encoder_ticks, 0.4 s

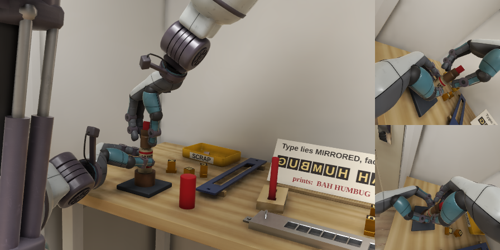R joints 117 -1 -144 108 12 -18 115, 518 178 135, -1 0 -100, 49 87 0, 40, tips 21 27 153, 34 88 154, 9 88 154. L joints -20 0 -1 116 -41 -9 125, 510 182 76, 83 -53 -17, -53 -85 1, 27, tips 21 -33 153, 31 -80 155, 5 -81 154. Torso joints 568. Base. Camera -330 -309 366, 90 40 -20, 41 -91 5
3385,2040,408,3282,2187,1839,3351,40,21,27,153,34,88,154,9,88,154,1820,2048,2035,3367,1583,1940,3472,27,21,-33,153,31,-80,155,5,-81,154,568,0,0,2048

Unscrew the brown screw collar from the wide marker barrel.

3315,2031,520,3321,2526,1412,3463,40,22,27,153,34,88,154,9,87,154,1820,2049,2035,3367,1584,1940,3473,12,24,-63,143,30,-58,147,6,-70,151,569,0,0,2048
